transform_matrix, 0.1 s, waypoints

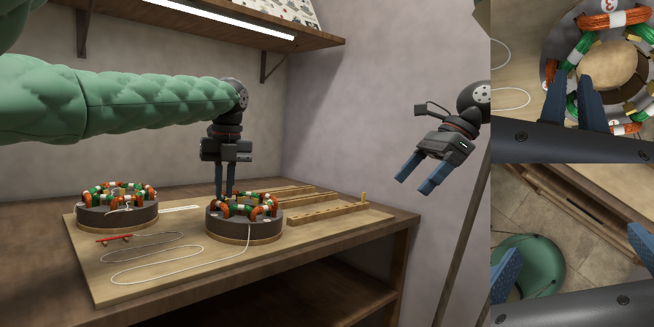R 413 -192 995, 27 47 -84, 86 -51 0, 110. L 610 164 943, 0 0 -100, -19 -98 0, 13. Base. Camera -12 406 1115, 89 -42 -15, -42 -91 6
right matrix: 0.429 0.861 0.274 0.413 0.720 -0.509 0.471 -0.192 0.545 -0.004 -0.838 0.995; gripper: 0.110
left matrix: 0.982 -0.189 0.001 0.610 -0.189 -0.982 0.001 0.164 0.001 -0.001 -1.000 0.943; gripper: 0.013
base: 0.000 0.000 0.000

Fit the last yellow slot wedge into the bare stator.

right matrix: 0.429 0.861 0.274 0.413 0.720 -0.509 0.472 -0.192 0.546 -0.005 -0.838 0.995
left matrix: 0.980 -0.198 0.002 0.610 -0.198 -0.980 0.002 0.161 0.002 -0.003 -1.000 0.947
